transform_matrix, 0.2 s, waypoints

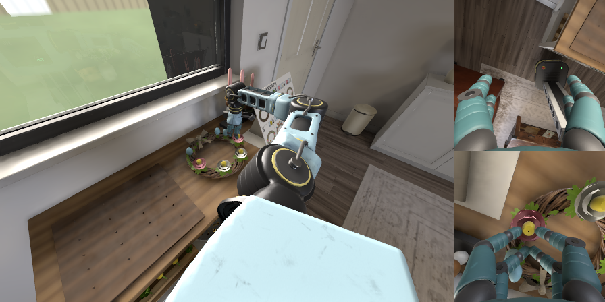R 290 -658 85, 0 0 -100, -13 99 0, 20, tips 19 -19 130, 19 17 130, -19 7 131, -19 -6 131. L 346 306 282, 0 0 -100, 0 -100 0, 112, tips 19 66 131, 19 -66 131, -19 -66 131, -19 66 131. Base. Head -67 45. Camera 83 -75 586, 27 -65 -71, -92 -39 0
right matrix: -0.992 -0.128 -0.003 0.290 -0.128 0.992 -0.001 -0.658 0.003 -0.001 -1.000 0.085; gripper: 0.020; thumb: 0.019 -0.019 0.130; index: 0.019 0.017 0.130; middle: -0.019 0.007 0.131; ring: -0.019 -0.006 0.131
left matrix: 1.000 0.001 -0.002 0.346 0.001 -1.000 0.001 0.306 -0.002 -0.001 -1.000 0.282; gripper: 0.112; thumb: 0.019 0.066 0.131; index: 0.019 -0.066 0.131; middle: -0.019 -0.066 0.131; ring: -0.019 0.066 0.131
base: 0.000 0.000 0.000
head: -1.168 0.790

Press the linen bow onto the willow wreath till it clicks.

right matrix: -0.983 -0.186 0.000 0.289 -0.186 0.983 0.001 -0.656 0.000 0.001 -1.000 0.083; gripper: 0.018; thumb: 0.019 -0.017 0.130; index: 0.019 0.016 0.129; middle: -0.019 0.000 0.128; ring: -0.019 0.001 0.128
left matrix: 1.000 0.001 -0.001 0.345 0.001 -1.000 0.001 0.306 -0.001 -0.001 -1.000 0.282
head: -1.165 0.789
